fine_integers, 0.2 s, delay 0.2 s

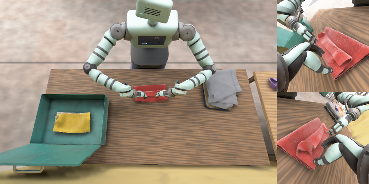R 470 -77 55, 0 0 -100, -3 100 0, 49, tips 13 9 105, 18 70 105, 4 71 105. L 461 87 54, 0 -1 -100, -5 100 -1, 53, tips 13 -6 105, 18 -72 105, 4 -71 105. Base. Camera 808 -77 1135, -33 -1 -94, -1 100 -1
46958,-7698,5458,-527,31375,-6,4881,1266,934,10492,1764,7031,10545,356,7119,10536,46144,8720,5379,759,-31386,94,5269,1266,-642,10450,1778,-7193,10533,371,-7149,10526,0,0,0

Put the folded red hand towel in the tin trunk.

46960,-7700,5208,-528,31385,-5,5204,1274,699,10490,1762,7191,10536,353,7114,10556,46162,8718,5129,764,-31418,102,5310,1275,-616,10449,1758,-7250,10531,369,-7166,10526,-2,-7,1
